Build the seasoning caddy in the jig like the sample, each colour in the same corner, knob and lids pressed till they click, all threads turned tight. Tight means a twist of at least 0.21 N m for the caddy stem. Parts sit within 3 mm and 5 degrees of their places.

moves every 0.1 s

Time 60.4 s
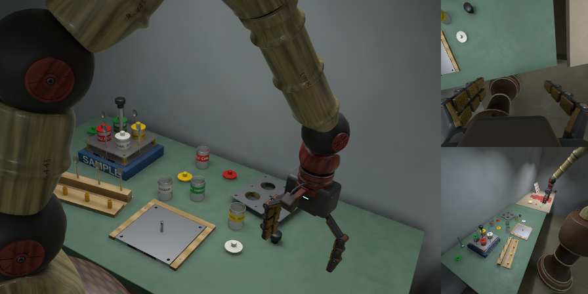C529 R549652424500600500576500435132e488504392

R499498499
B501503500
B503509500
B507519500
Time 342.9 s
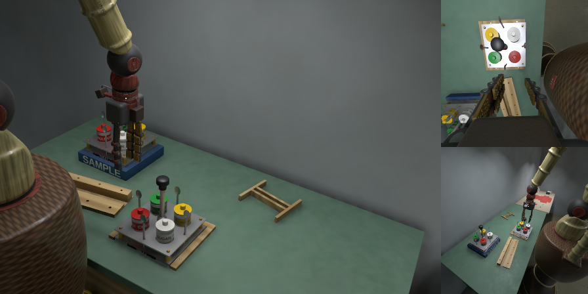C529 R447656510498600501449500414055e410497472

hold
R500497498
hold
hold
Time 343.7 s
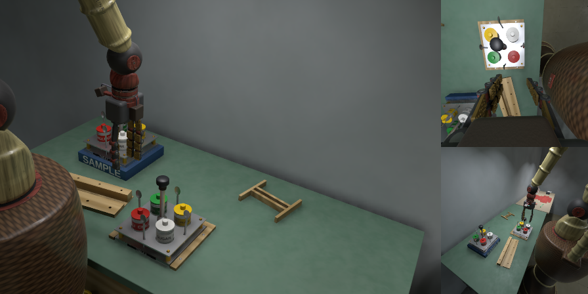C529 R447655510497600501449499414060e409497471

hold
hold
hold
hold
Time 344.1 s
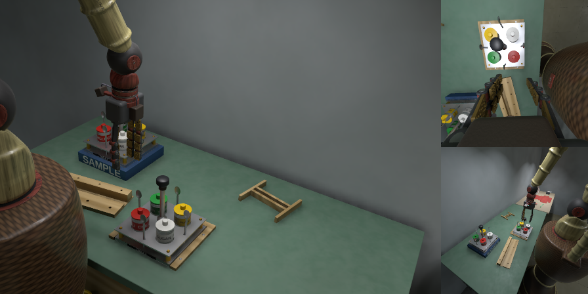C529 R447655510497600501449499414060e409497471

done
